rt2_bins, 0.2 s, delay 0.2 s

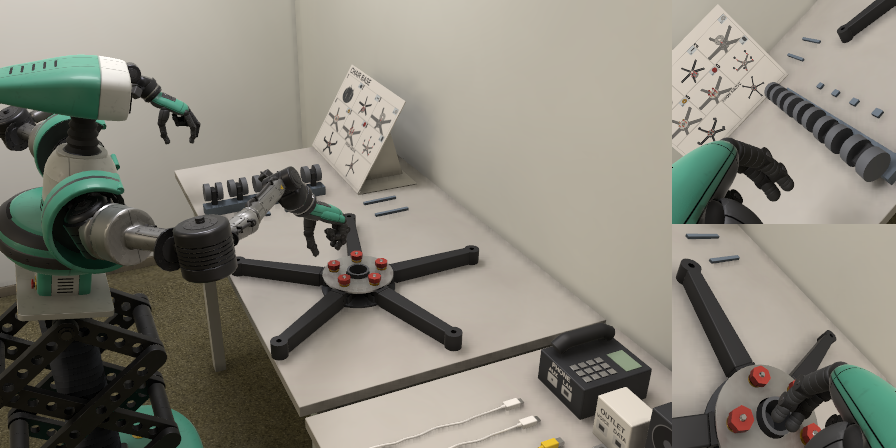R 537 -174 125, 3 1 -100, 97 23 3, 38, tips 15 20 124, 23 73 125, 6 73 125, -10 40 66, -22 39 60. L 344 469 191, 1 0 -100, -97 25 -1, 52, tips 15 -13 124, 24 -81 126, 6 -80 125, -10 -40 66, -21 -39 60. Base. Camera 34 -1570 954, 31 83 -46, 93 -37 -3

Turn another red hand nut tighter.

0 128 128 128 128 128 128 155 128 128 128 128 128 128 128 128 128 128 128 128 128 128 128 128 128 128 128 128 128 116 128 128 128 128 128 128 128 128 128 128 128 128 128 128 128 128 128 128
